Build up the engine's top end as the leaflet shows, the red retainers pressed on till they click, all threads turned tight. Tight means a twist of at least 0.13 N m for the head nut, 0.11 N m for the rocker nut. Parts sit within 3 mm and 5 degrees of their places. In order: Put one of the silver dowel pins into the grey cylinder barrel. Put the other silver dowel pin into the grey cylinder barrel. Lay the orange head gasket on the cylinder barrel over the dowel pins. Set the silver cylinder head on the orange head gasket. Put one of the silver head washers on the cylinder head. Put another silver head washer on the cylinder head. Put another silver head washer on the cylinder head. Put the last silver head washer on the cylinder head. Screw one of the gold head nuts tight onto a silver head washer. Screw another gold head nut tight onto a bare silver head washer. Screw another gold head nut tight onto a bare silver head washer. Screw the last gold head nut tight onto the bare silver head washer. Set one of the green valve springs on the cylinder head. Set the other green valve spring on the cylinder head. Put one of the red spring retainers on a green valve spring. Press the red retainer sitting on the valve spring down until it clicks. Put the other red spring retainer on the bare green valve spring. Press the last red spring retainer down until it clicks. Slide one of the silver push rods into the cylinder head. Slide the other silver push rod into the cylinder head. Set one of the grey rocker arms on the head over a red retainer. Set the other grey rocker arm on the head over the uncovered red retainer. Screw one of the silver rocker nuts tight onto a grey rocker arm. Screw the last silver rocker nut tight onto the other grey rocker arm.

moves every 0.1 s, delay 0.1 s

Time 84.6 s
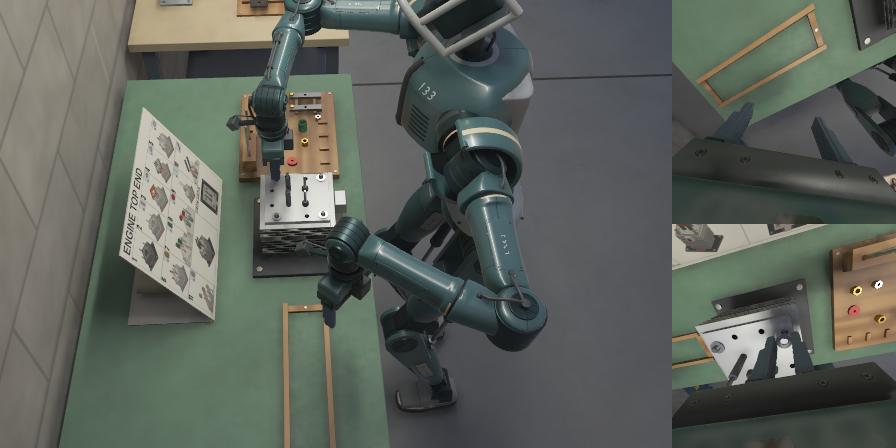C552 R473809533501600499494501600021e488751606 L510795434500600500561500579082e577751402

R500507500
R501507500
R501508500
R500507500
hold
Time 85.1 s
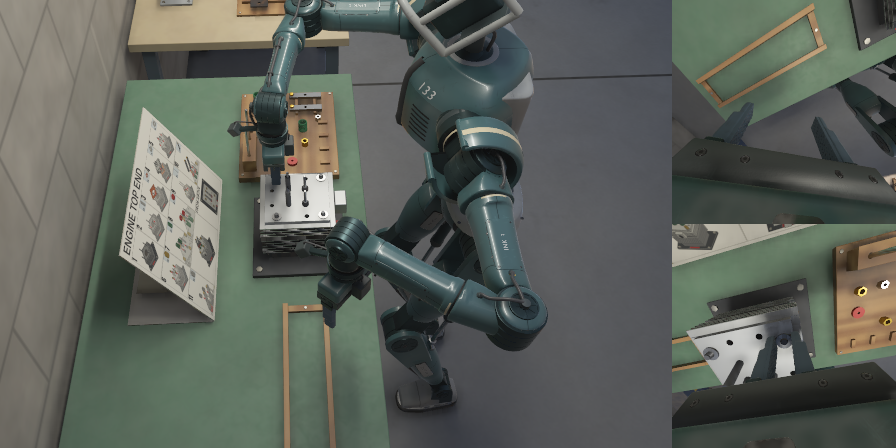C552 R473813533501600499494501600021e488753606 L510795434500600500561500579082e577751402

hold
hold
R500500500500500500509
hold
hold
hold
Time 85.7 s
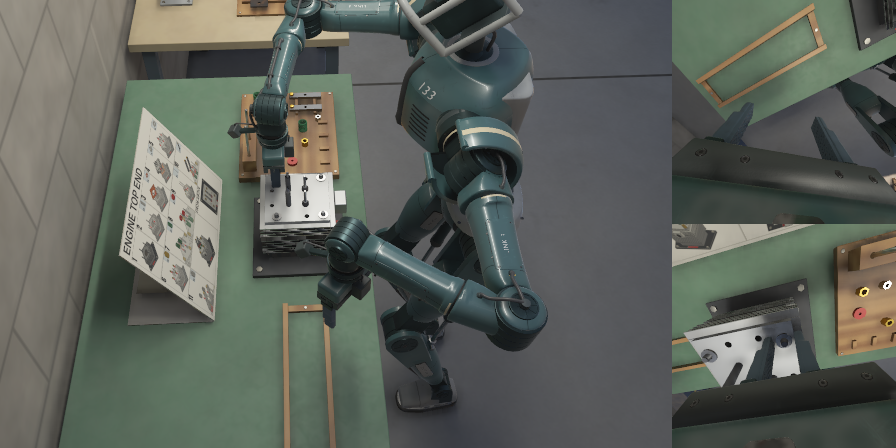C552 R472813533501600499494501600030e488753606 L510795434500600500561500579082e577751402

R500495500
R500485500
R499482511500496500497
R498487531500488500500
R497497549500479500500
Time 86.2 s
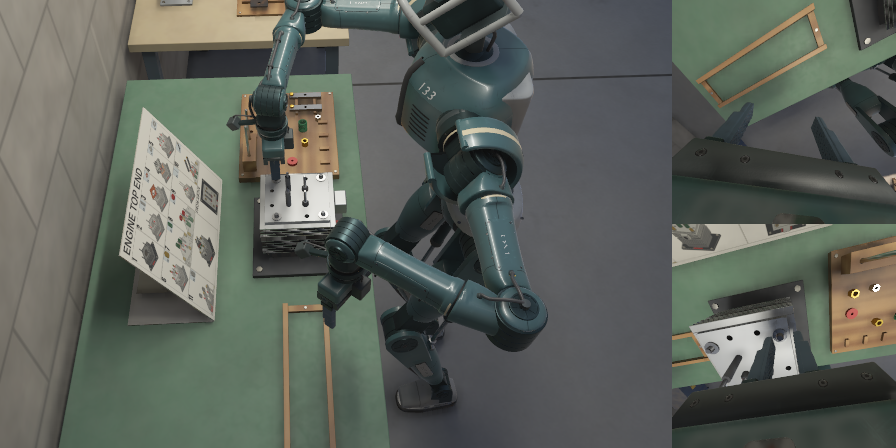C552 R472807539501600499486501599027e489750612 L510795434500600500561500579082e577751402

R496505558500472500500e517498552
R497511561500467499500
R497513563500465499500
R496515563501465500500
R496516563501465500500
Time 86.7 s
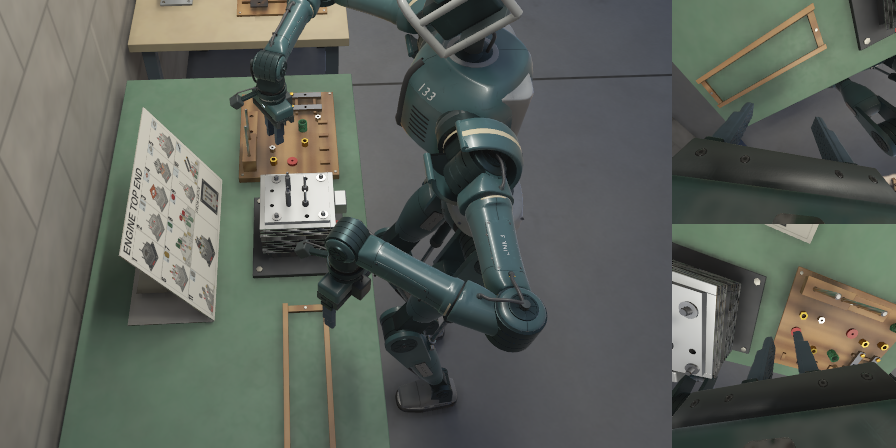C552 R471813571501600499434501575027e502752639 L510795434500600500561500579082e577751402

R497516562500465500500e533501538
R497517561500465500500e533500533
R497518561501465500500e532499529
R497519560501466500500
R497519560500466500500
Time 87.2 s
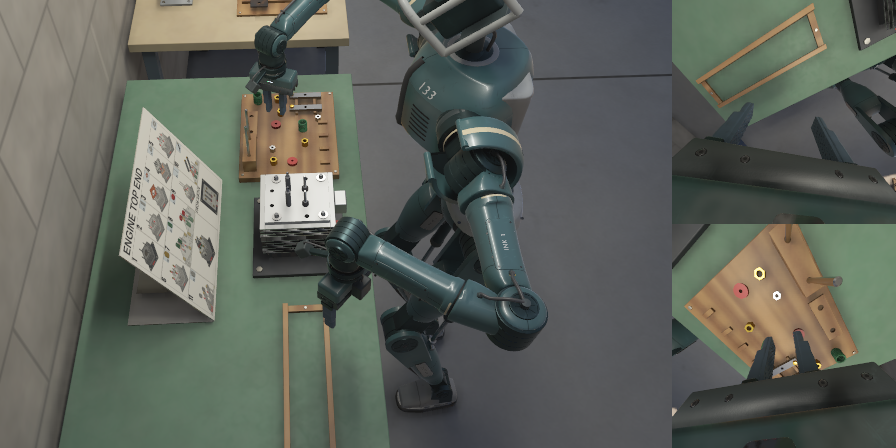C552 R469822604501600499402501520027e520752657 L510795434500600500561500579082e577751402

R497520560500465500500
R497520554500468500500
R497519547500472500500
R498517536501480500500
R499515524501489500500
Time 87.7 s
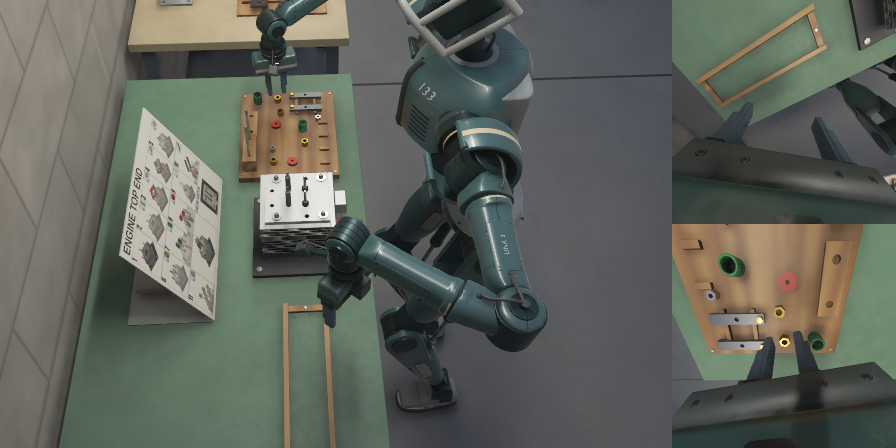C552 R468832631501600499405500468027e531754663 L510795434500600500561500579082e577751402

R499511514
R500505506
hold
hold
hold
hold
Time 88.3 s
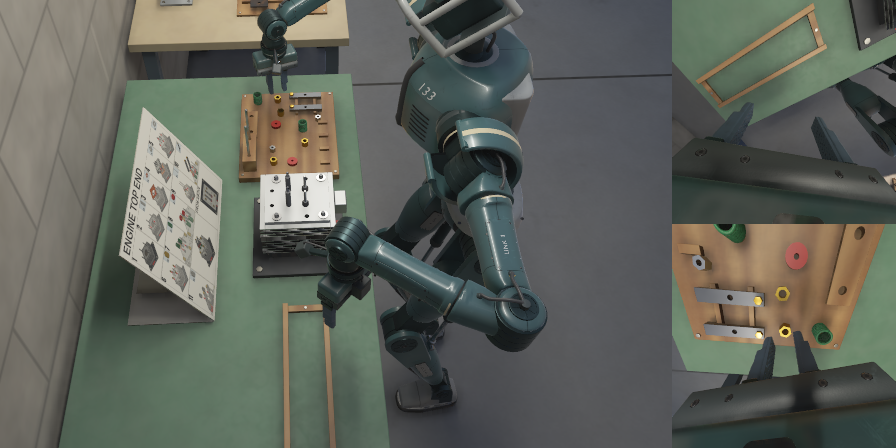C552 R467835635501600499406500465027e531754663 L510795434500600500561500579082e577751402

R499505498
R499512498500500501500
R499516499e495503497
R499516500e495501497
R500512500
R500509499
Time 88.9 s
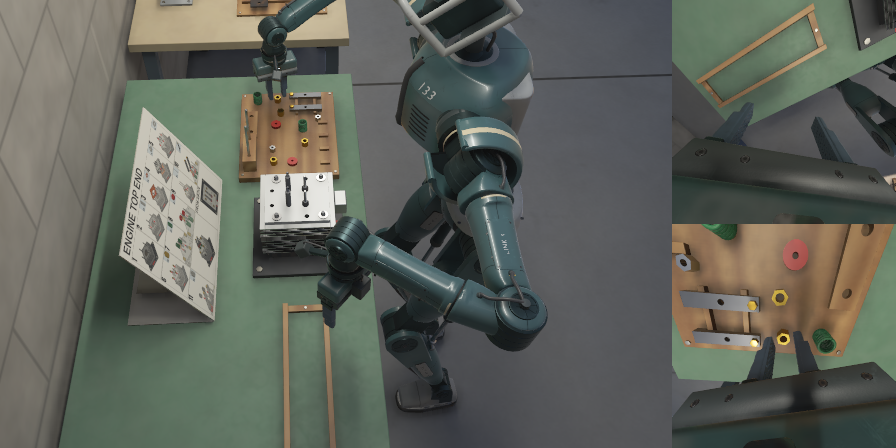C552 R467842634500600499406499465027e529756662 L509795434500600500561500579082e577751402

R500505500
hold
hold
R500499500500500500492
hold
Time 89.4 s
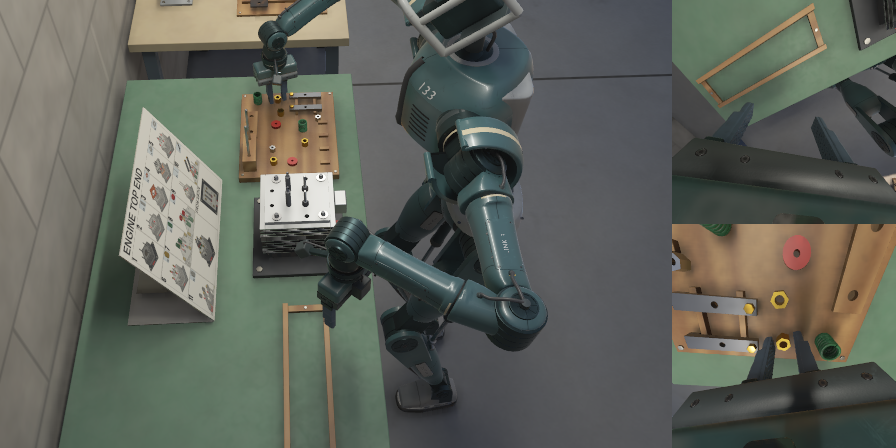C552 R467843634500600499406500465024e529756662 L510795434500600500561500579082e577751402

R500500500
R500500500500500500492
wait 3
R500500500500500500493
hold
hold
R501492497
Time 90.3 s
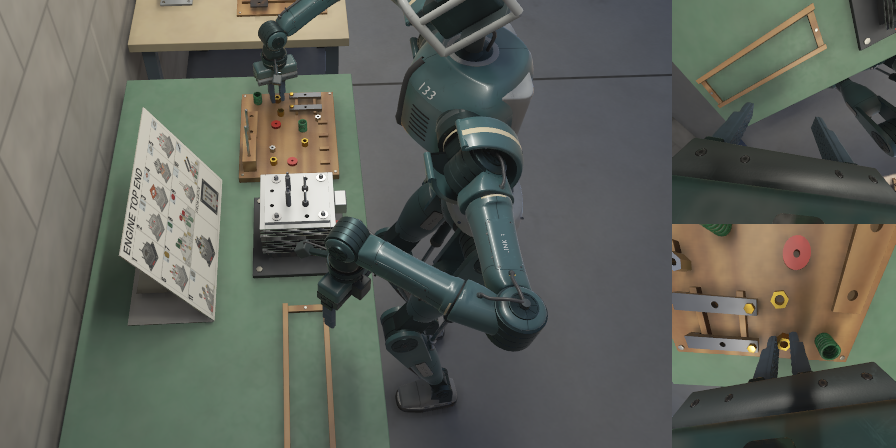C552 R467843634500600499406500465016e529756662 L510795434500600500561500579082e577751402

R502483493500498500500
R506477482500489500500
R510476470500477500500
R512475459500467500500
R515475452500462499500
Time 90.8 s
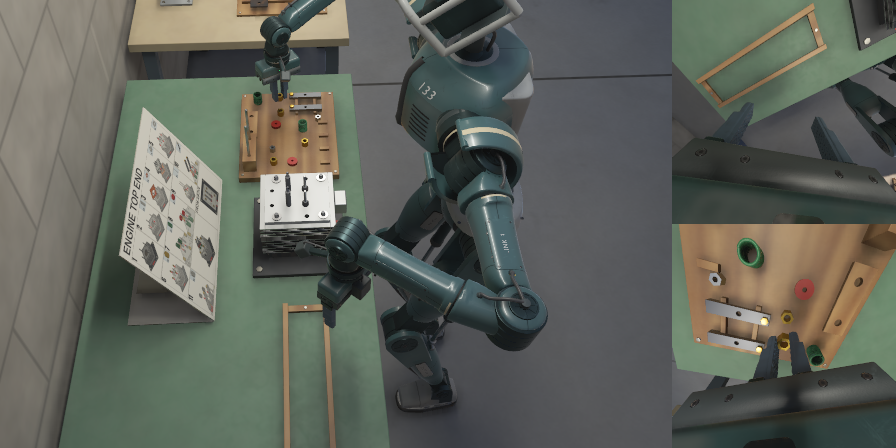C552 R471832622499600499421499439016e529754663 L510795434500600500561500579082e577751402

R516475448500459499500
R516477447500459500500e481495489
R516478446500458500500e477494486
R517479447500459499500e473493482
R517479446500459499500
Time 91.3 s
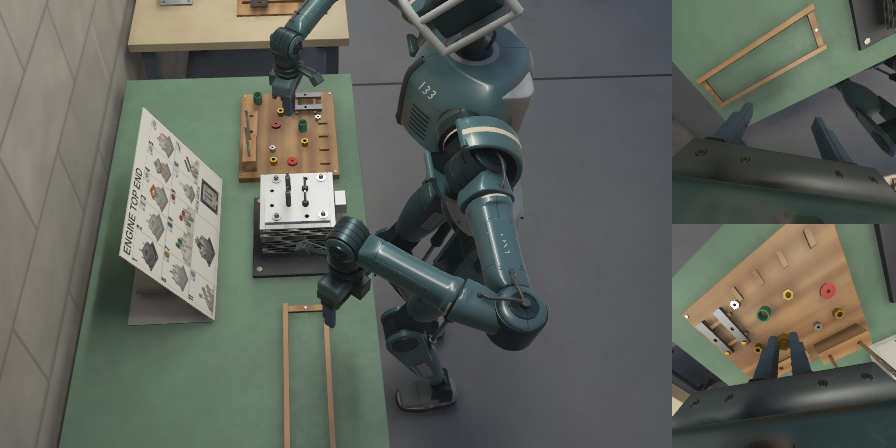C552 R480820594500600500487500401016e519751656 L510795434500600500561500579082e577750402

R517480447499459499500
R517480446499459500500
R517481446499459500500
R517482445500459500500e466490458
R517483445500459499500
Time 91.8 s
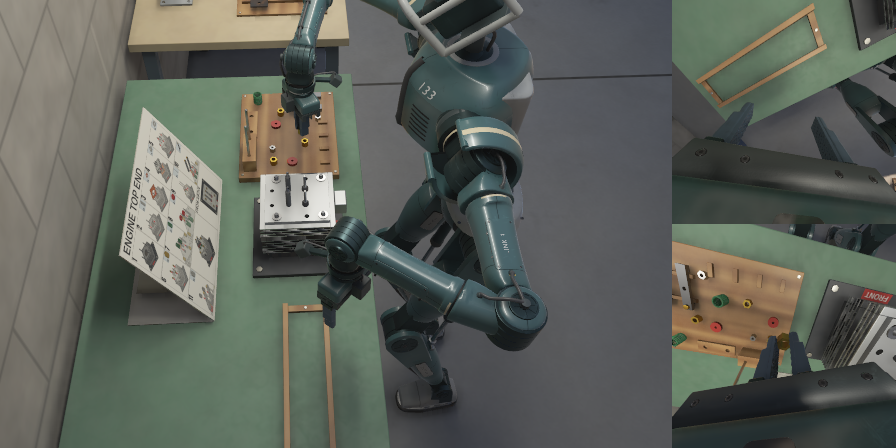C552 R489809565500600499560499420016e501747638 L510795434500600500561500579082e577751402

R517484446500460499500
R516485448499462500500
R514488455499467500500
R513492462499473500500
R509497472499483500500
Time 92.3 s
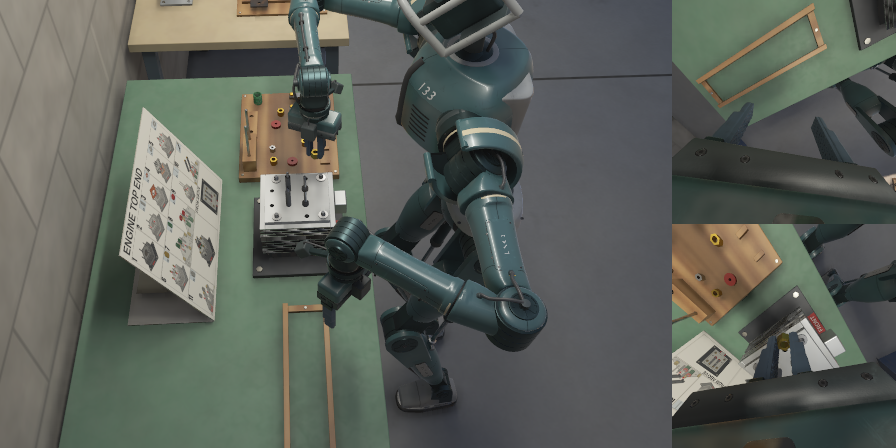C552 R497802540501600499596499473016e490744614 L510795434500600500561500579082e577751402

R506501480
R503502490500499500500
hold
hold
hold
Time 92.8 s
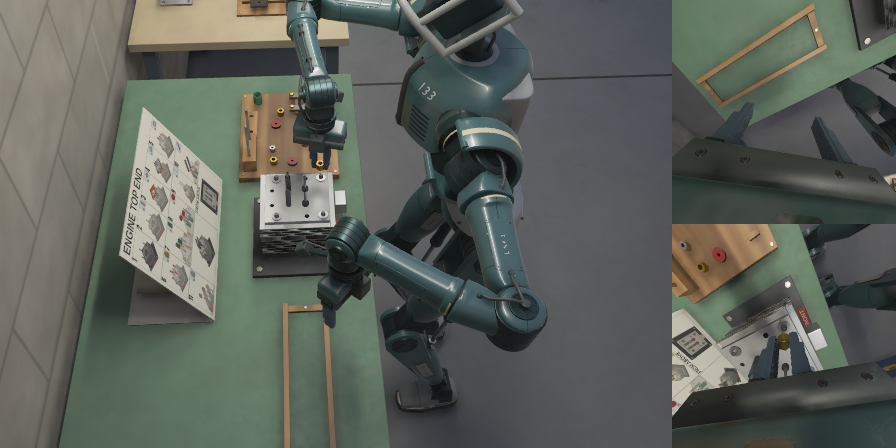C552 R498802534501600499598499479016e488745609 L510795434500600500561500579082e577751402

R500505501500498500500
R501511501500495500500
R501513502500495500500
R501511501500496500500e500502501
R501509500
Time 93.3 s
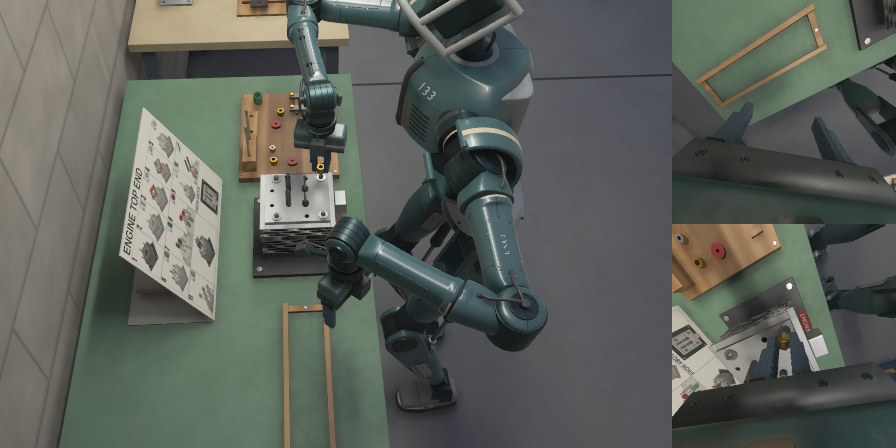C552 R499807535501600499599499485016e488747609 L510795434500600500561500579082e577751402

R500507500
R500506500
R499505500500504500500
R500502500500524500500
R500502500500545500500
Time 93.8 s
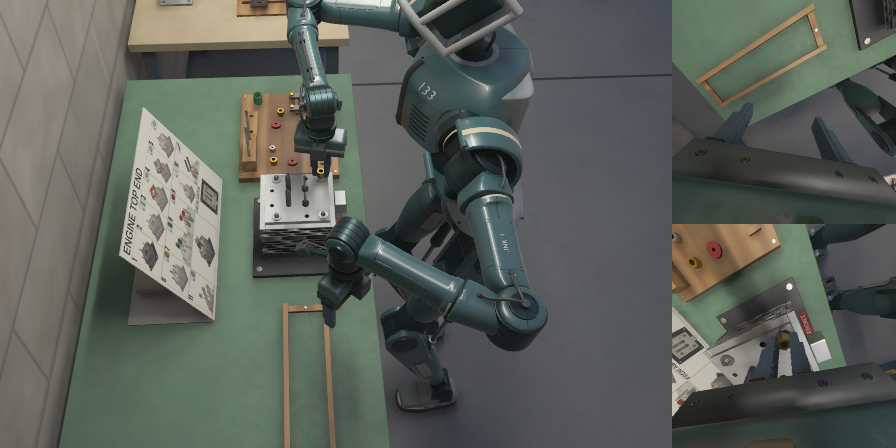C552 R499810535501600499596499472016e488748609 L510795434500600500561500579082e577751402

R500502500500556500500
R500502500500559500500e500502500
R500502500500559500500
R500502500500559500500
R500502500500560500500
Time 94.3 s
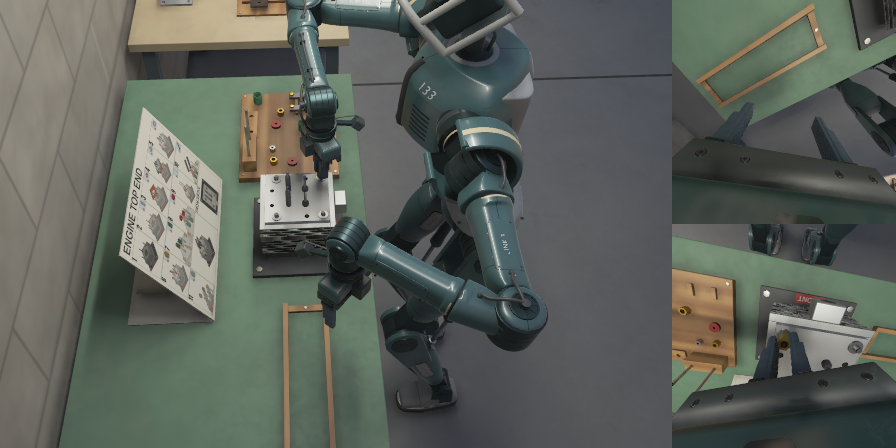C552 R499810535501600499523499403016e488750609 L510795434500600500561500579082e577751402

R500502500500559500500e500502500
R500502500500559500500
R500502500500559500500
R500502500500559500500
R500502500500560500500e500502500
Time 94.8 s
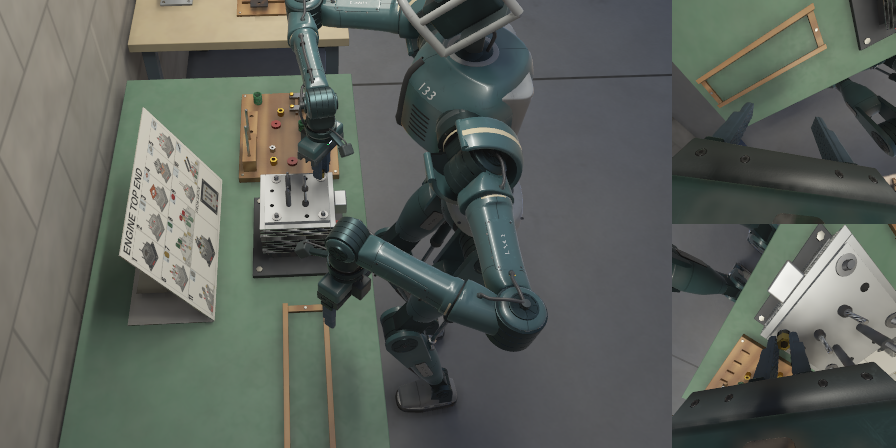C552 R499810535501600500425500434016e489752609 L510795434500600500561500579082e577751402

R500502500500559500500
R500502500500559500500
R500502500500559500500
R500502500500560500500
R500502500500559500500e500502502
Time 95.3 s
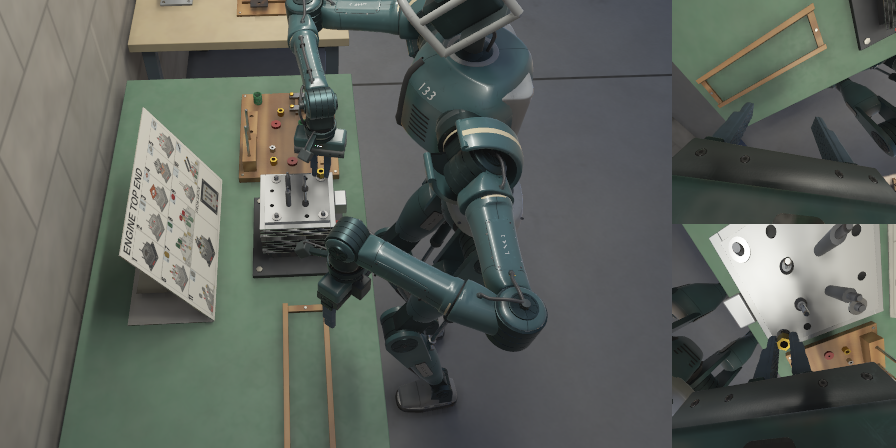C552 R499810535501600499407501536016e489754609 L510795434500600500561500579082e577751402

R500502501500558500500
R500502501500560500500
R500502501500559500500
R500502500500559500500
R501502500500559500500e501505499
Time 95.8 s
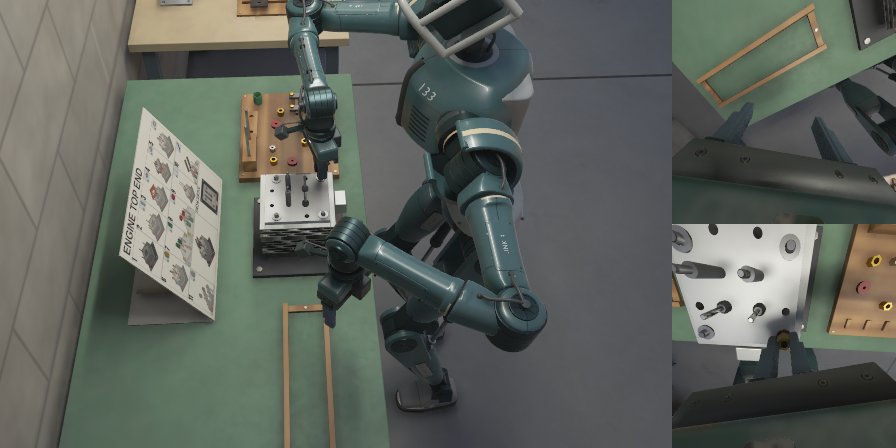C552 R498810535501600499487501599016e489756609 L510795434500600500561500579082e577751402

R501502500500559500500
R501502501500559500500
R501502500500559500500e500504501
R501502500500555500500
R501502500500535500500
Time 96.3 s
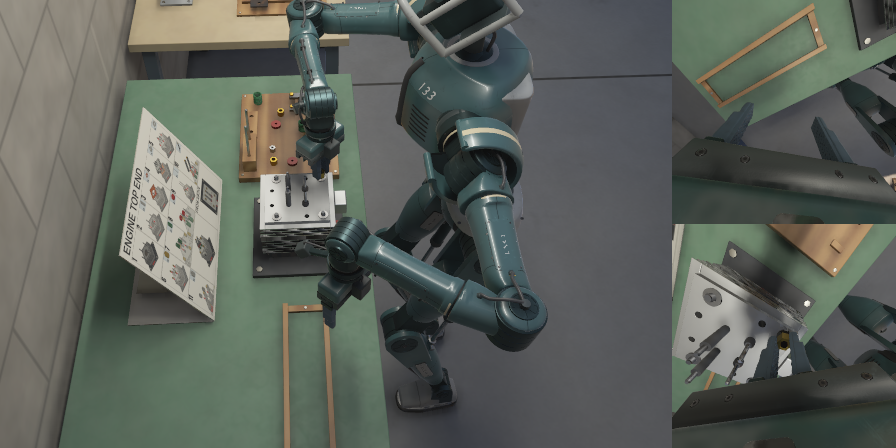C552 R498810535501600499581500559016e489758609 L510795434500600500561500579082e577751402

R501502500500513500500
hold
hold
R501502500500500500510
hold
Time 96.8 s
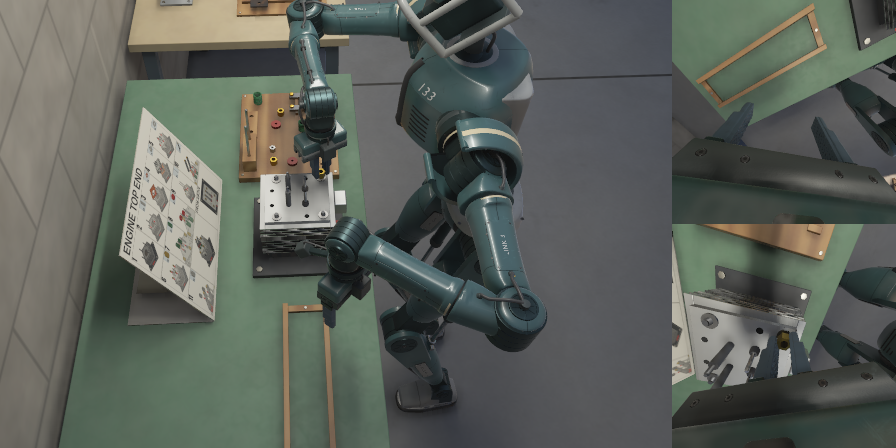C552 R499810535501600499587500549019e489758609 L510795434500600500561500579082e577751402

R500501500
hold
R500500500500496500500
R500500500500475500500
R500500500500454500500
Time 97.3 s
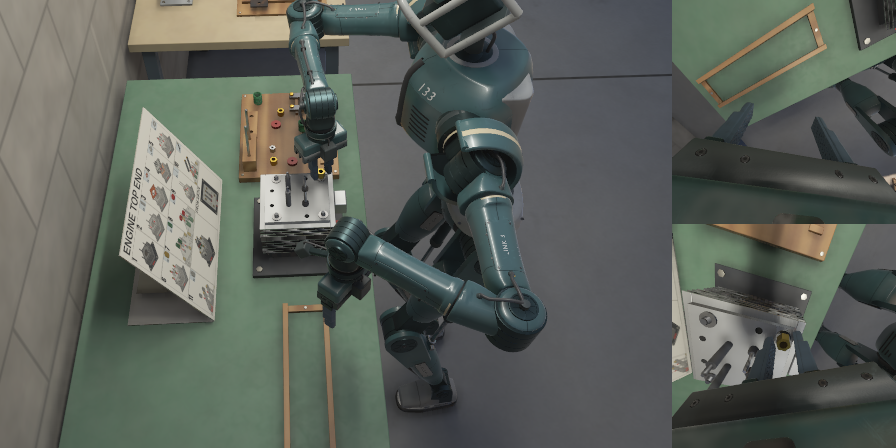C552 R499810535501600499578500562026e489758609 L510795434500600500561500579082e577751402

R500500500500444500500
R500500500500441500500
R499500500500441500500e499491500
R499500500500441500500
R500500499500441500500
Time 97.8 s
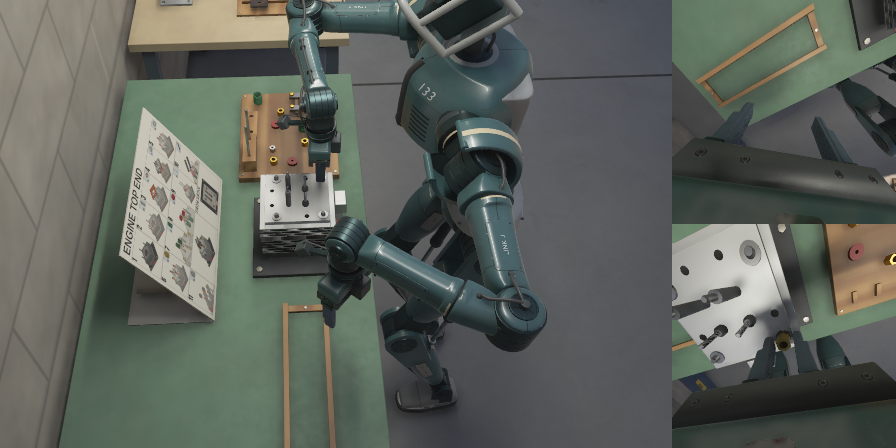C552 R498810535501600499483501599026e489755609 L510795434500600500561500579082e577751402

R500500499500442500500
R500499500500441500500
R500500500500440500500
R500500500500440500500
R501500500500442500500e499492500
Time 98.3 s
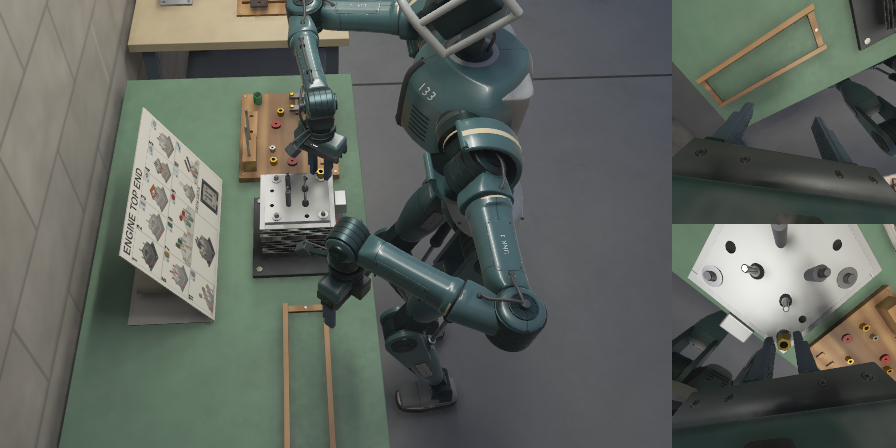C552 R498810535501600499405501531026e489754609 L510795434500600500561500579082e577751402

R501500500500441500500 Le500498500
R500500500500441501500
R500500500500441501500
R501501500500441500500
R500500500500441500500
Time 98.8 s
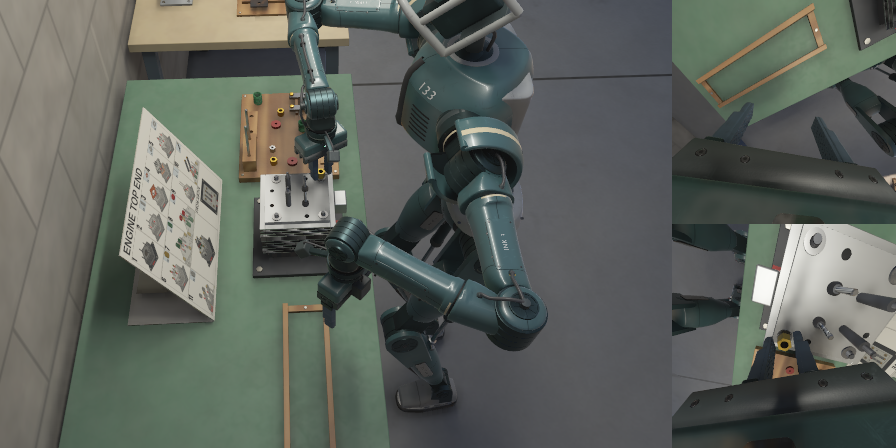C552 R499810535501600499429500430026e489751609 L510795434500600500561500579082e577751402

R500500500500441500500
R500500500500441500500
R500500500500442500500
R499500501500441500500
R500500501500440500500
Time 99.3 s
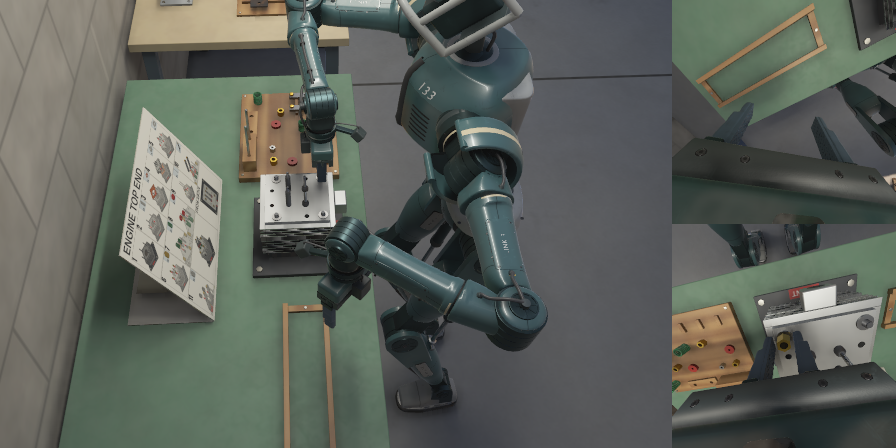C552 R499810535501600499529499404026e489750609 L510795434500600500561500579082e577751402

R500500500500441500500e499493500
R500499500500445500492 Le500500500
R500499500500466500500e500497501
R500500500500487500492
R500502500500498500492
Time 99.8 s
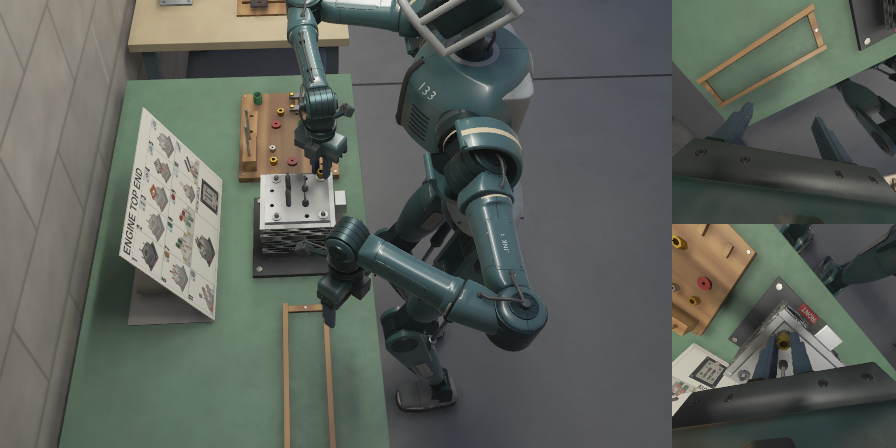C552 R499810535501600499587499450018e488748609 L510795434500600500561500579082e577750402

R500500500
R500500500500501500493
R500500500500504500500
R500500500500524500500
R500500500500546500500
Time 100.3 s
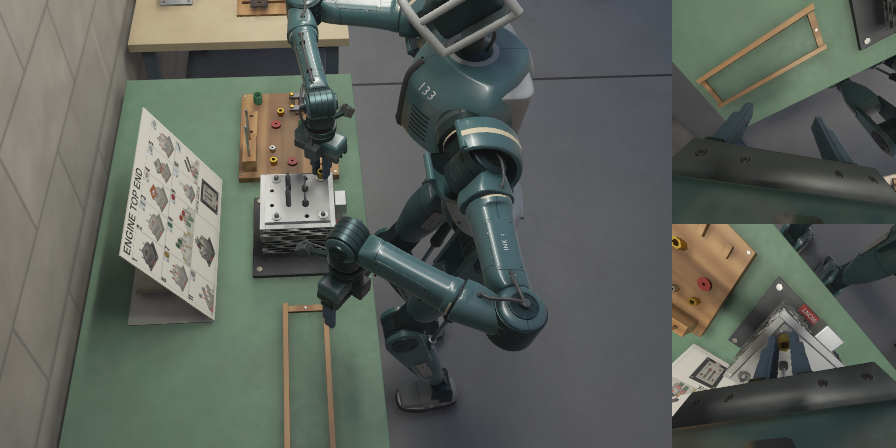C552 R499810535501600499578499438016e488748609 L510795434500600500561500579082e577751402

R500500499500557500500
R500500499500559500500
R500500500500558500500e500500501
R500500500500559500500
R500500500500559500500
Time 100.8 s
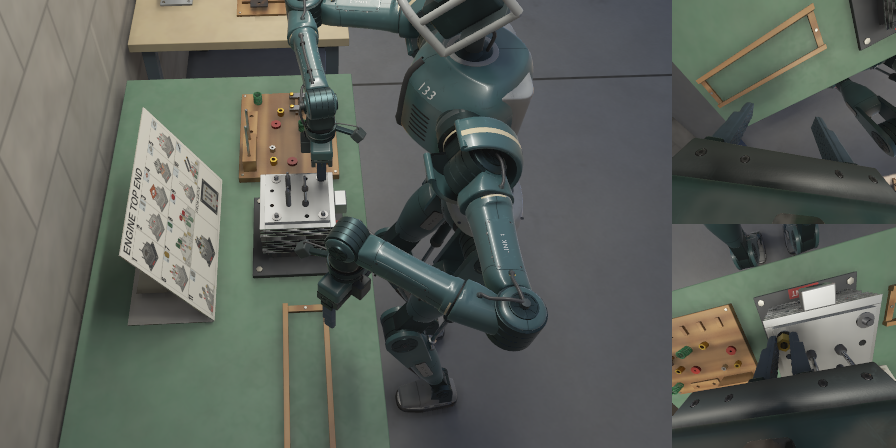C552 R499810535501600499483499401016e489750609 L510795434500600500561500579082e577751402

R499500500500559500500
R499500500500559500500
R499500500500559500500e500501501
R500500500500558500500
R500500501500558500500
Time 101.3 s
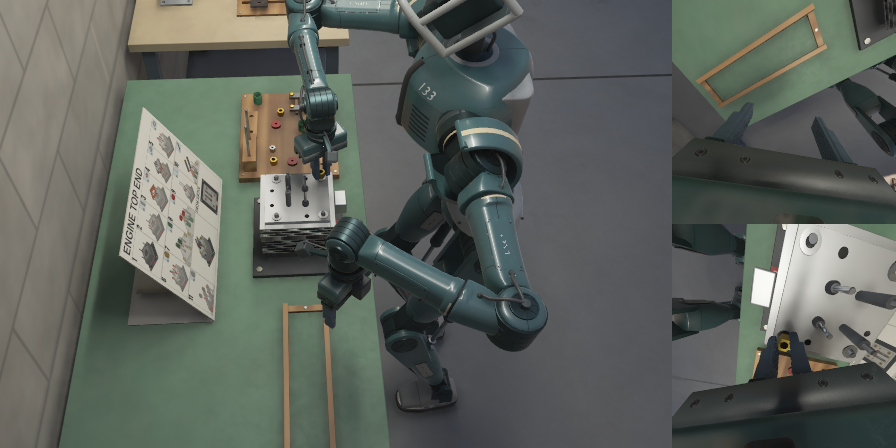C552 R499810534501600499405501470016e489752609 L510795434500600500561500579082e577751402

R500500501500558500500
R500500501500559500500
R500500501500560500500e500501501
R500500501500559500500
R500500501500558500500
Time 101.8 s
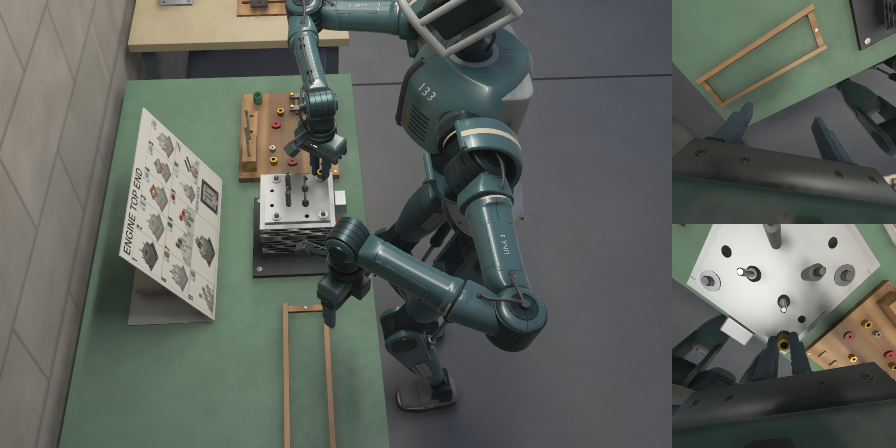C552 R498811534501600499429501571016e489754609 L510795434500600500561500579082e577751402

R501500501500558500500
R501500501500559499500
R501500501500559499500e501504499
R501500501500559500500
R501500500500559500500
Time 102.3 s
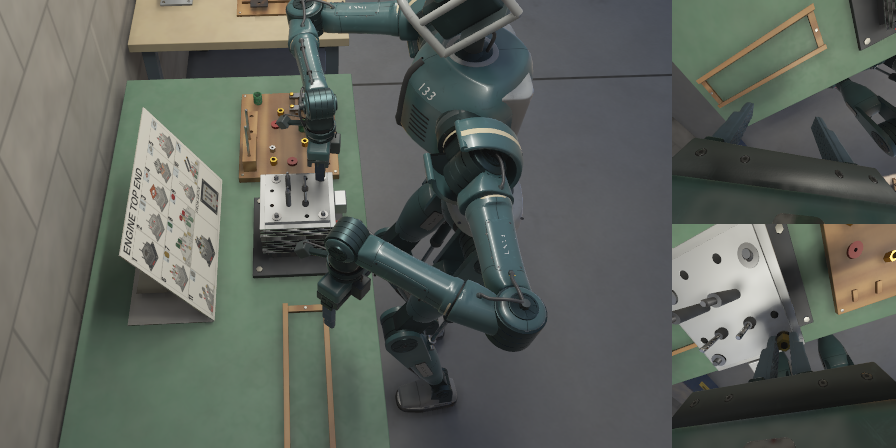C552 R498811535501600499530500596016e489757609 L509795434500600500561500579082e577750402

R501500500500559499500e501505499
R501500500500556499510
R501500500500535500500
R501500500500513500500
hold
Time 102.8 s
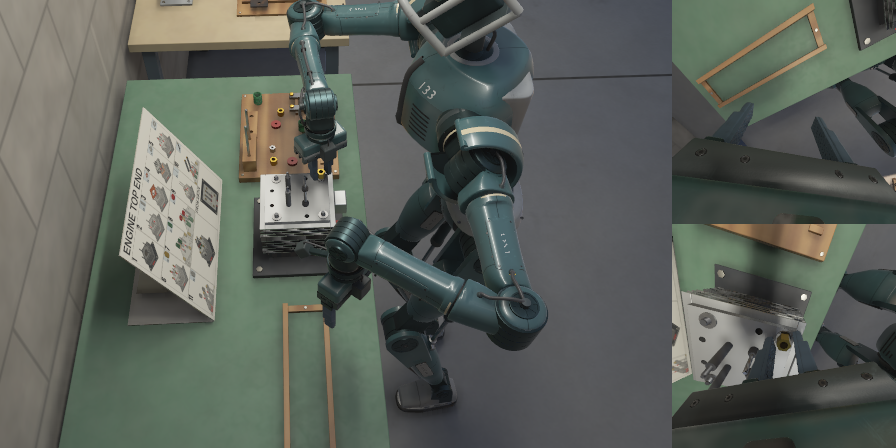C552 R499811535501600500587500550026e490759609 L510795434500600500561500579082e577750402

hold
hold
R500500500500476500500
R500500500500452500500
R500500500500442500500
R499500500500441500500e498490500
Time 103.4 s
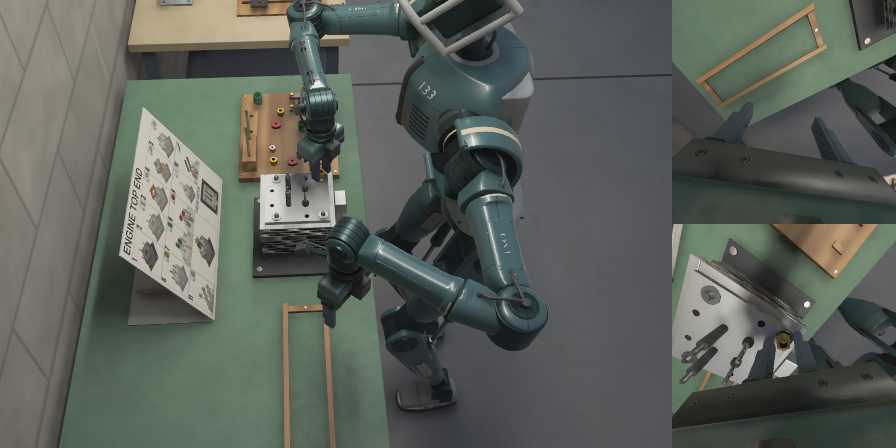C552 R499811535501600500547500588026e489758609 L510795434500600500561500579082e577750402

R499500499500441500500
R500499499500441500500
R501500500500441500500
R500500500500441500500
R499500500500442500500
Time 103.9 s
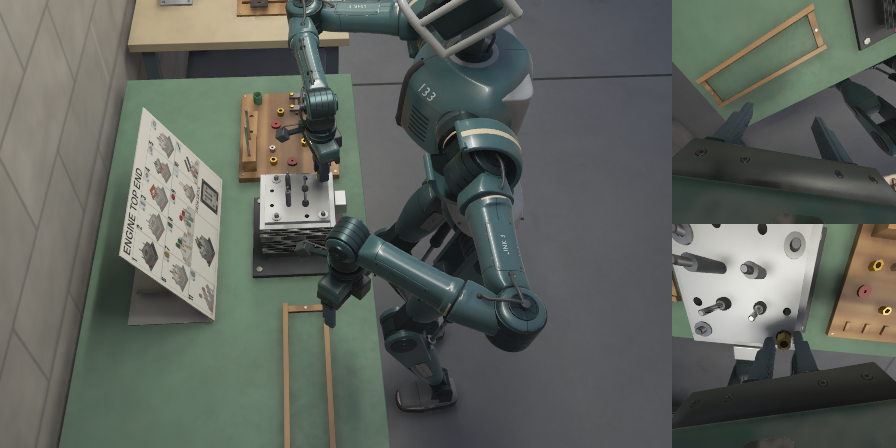C552 R499811535501600499443501582026e489755609 L510795434500600500561500579082e577751402

R500500499500442500500e499492499
R500500500500441500500
R501500500500441500500
R500500500500441500500
R500500500500441500500
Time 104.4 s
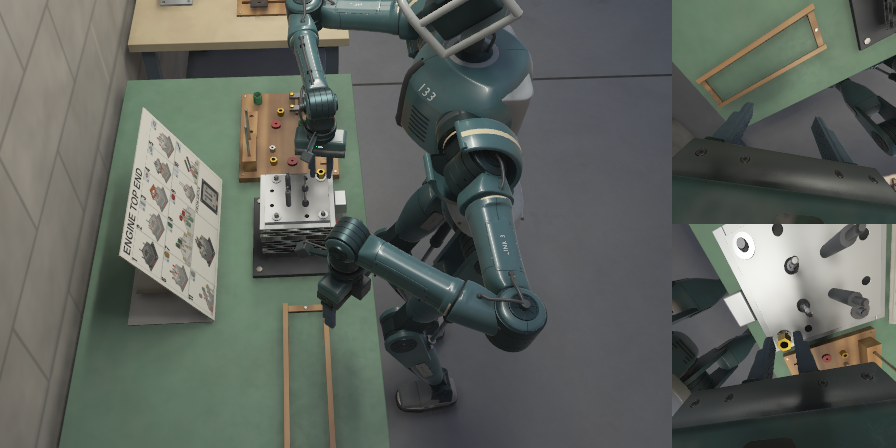C552 R499811535501600499401501487026e489752609 L510795434500600500561500579082e577751402

R500500500500442500500
R501500500500441500500e500495499
R500500500500441501500
R500500500500441501500
R501501501500441500500
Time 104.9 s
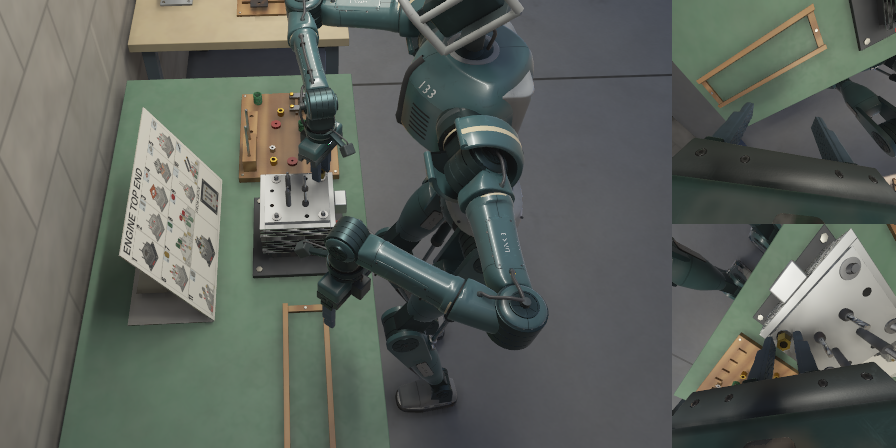C552 R499811535501600499465500406026e489750609 L510795434500600500561500579082e577750402

R500500500500441500500
R500500501500441500500
R500499500500442500500
R500500500500441500500
R499500500500445500492
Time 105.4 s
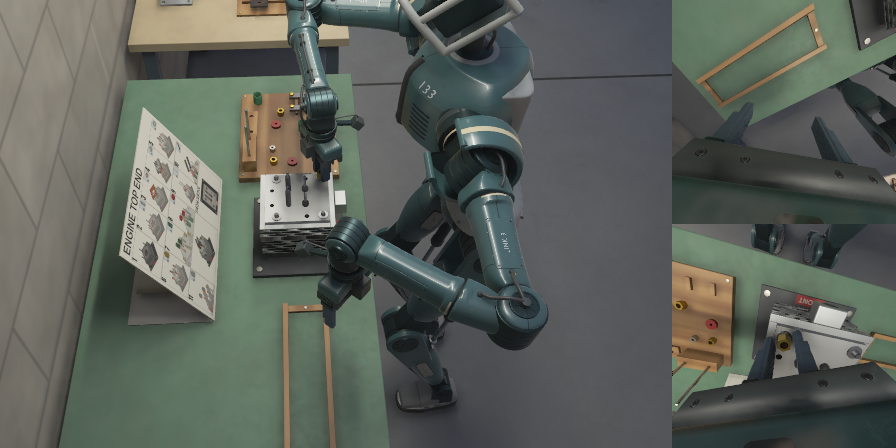C552 R499811535501600499567499426026e489750609 L510795434500600500561500579082e577750402

R499500500500465500500
hold
R500500500500498500492
hold
hold
